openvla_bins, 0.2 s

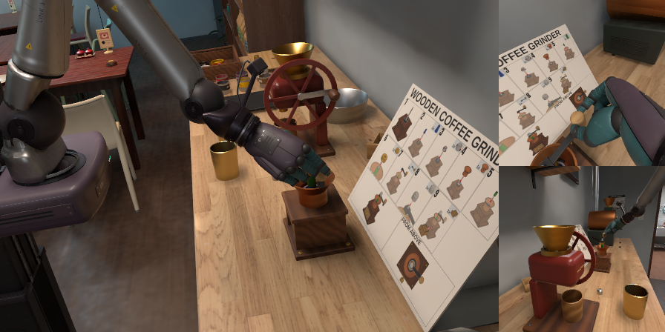R 124 3 887, 68 41 61, 50 36 -79, 11, tips 14 28 125, 15 62 126, 7 45 63, -10 43 56, -21 39 53. Base. Camera 1555, -12 -88 -47

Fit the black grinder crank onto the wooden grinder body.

128 128 128 128 128 128 0 127 123 130 127 132 130 128 128 128 128 128 128 128 127 129 128 128 128
